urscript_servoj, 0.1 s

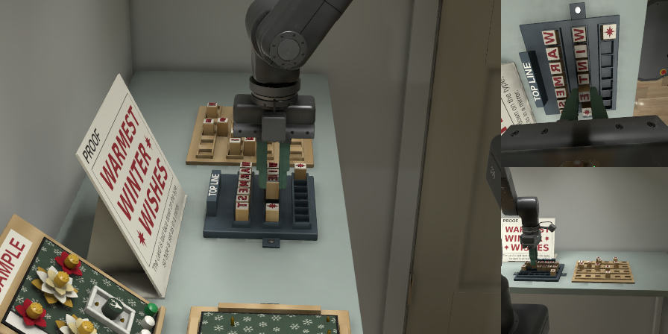R joints -10 45 99 0 36 99, 506 10 60, 0 0 -100, -100 0 0, 17. Torso joints 485. Base. Camera 501 1077 597, 3 -90 -44, -100 -4 1
servoj([-0.1668, 0.7844, 1.7286, 0.0044, 0.6265, 1.7306])
rq_move(216)
set_torso([0.485])
set_base([0.000, 0.000, 0.0000])

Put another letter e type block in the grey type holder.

servoj([-0.1671, 0.8073, 1.7323, 0.0043, 0.5987, 1.7308])
rq_move(232)
set_base([0.000, 0.000, 0.0001])
